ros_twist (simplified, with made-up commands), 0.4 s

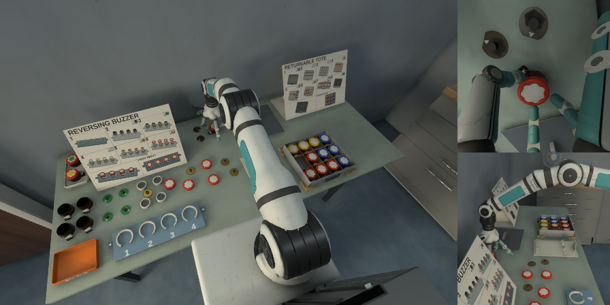R 774 -16 843, 0 0 -100, 25 -97 0, 57, tips 0 -36 147, 113 -37 129, 22 30 147, -21 30 147, -111 -36 131. Base. Camera 13 163 1687, 54 -19 -82, -33 -95 0

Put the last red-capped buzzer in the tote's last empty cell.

twist: {linear: {x: 0.000, y: 0.000, z: 0.000}, angular: {x: 0.00, y: 0.00, z: 0.00}}
gripper: {position: 0.036}
thumb: {thumb_x: 0.000, thumb_y: 0.005, thumb_z: -0.001}
index: {index_x: -0.003, index_y: 0.002, index_z: 0.002}
middle: {middle_x: -0.003, middle_y: -0.002, middle_z: -0.001}
ring: {ring_x: 0.001, ring_y: -0.005, ring_z: -0.002}
little: {little_x: 0.005, little_y: 0.002, little_z: 0.003}
cmd_vel: {linear: {x: 0.000, y: 0.000}, angular: {z: 0.000}}
